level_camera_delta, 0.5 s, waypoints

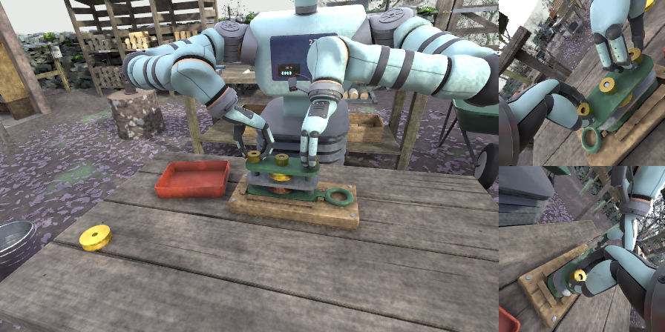R -8 254 487, -1 100 -1, 100 1 -1, 20, tips 15 25 104, 18 56 105, 3 57 105. L 108 255 453, 0 100 0, 38 -1 92, 20, tips 14 -24 104, 18 -57 105, 3 -57 105. Base. Camera 377, -3 50 86, 100 7 0

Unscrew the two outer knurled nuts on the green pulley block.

R501500498501456500485t497514496i499489497m501496499 L500500499499456500485t501489497i499508498m501504499 B500500500
